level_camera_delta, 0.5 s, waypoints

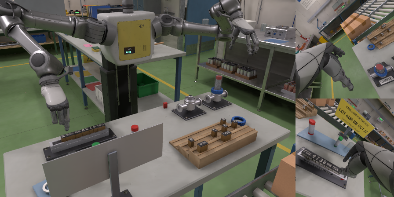R -299 440 698, 1 100 -1, 50 -2 -87, 12, tips 15 30 134, 16 71 136, 7 47 75, -11 44 70. L 450 275 1104, 0 100 0, -56 0 83, 104, tips 9 10 133, 25 -112 135, 7 -113 135, -11 -113 131. Base. Camera 548, 0 44 90, 100 1 0

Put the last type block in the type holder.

R692481513501498501499t501501500i500500500m500500505r500500500 L501501500500500500500 B500500500
